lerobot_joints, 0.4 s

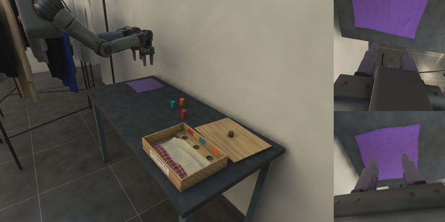R joints 42 -10 -9 58 -7 -101 -69, 634 -91 967, 0 0 -100, -100 0 0, 47. L joints 43 -10 -13 57 11 -101 -84, 636 91 968, 0 0 -100, -100 0 0, 46. Torso joints 522. Base. Camera -83 -1453 1402, 48 73 -48, 84 -54 1
{"right_j1.pos": 41.8, "right_j2.pos": -10.0, "right_j3.pos": -8.9, "right_j4.pos": 58.3, "right_j5.pos": -7.3, "right_j6.pos": -100.8, "right_j7.pos": -69.4, "right_grip.pos": 50, "left_j1.pos": 42.5, "left_j2.pos": -9.9, "left_j3.pos": -13.5, "left_j4.pos": 57.2, "left_j5.pos": 10.9, "left_j6.pos": -100.8, "left_j7.pos": -84.2, "left_grip.pos": 49, "t1.pos": 521.9, "forward.pos": 0.0, "left.pos": 0.0, "turn_left.pos": 0.0}

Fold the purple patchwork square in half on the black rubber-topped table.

{"right_j1.pos": 41.9, "right_j2.pos": -10.0, "right_j3.pos": -9.2, "right_j4.pos": 58.0, "right_j5.pos": -6.1, "right_j6.pos": -100.6, "right_j7.pos": -70.3, "right_grip.pos": 50, "left_j1.pos": 42.6, "left_j2.pos": -9.9, "left_j3.pos": -13.3, "left_j4.pos": 56.9, "left_j5.pos": 10.7, "left_j6.pos": -100.6, "left_j7.pos": -84.0, "left_grip.pos": 49, "t1.pos": 483.0, "forward.pos": 0.0, "left.pos": -0.1, "turn_left.pos": 0.0}
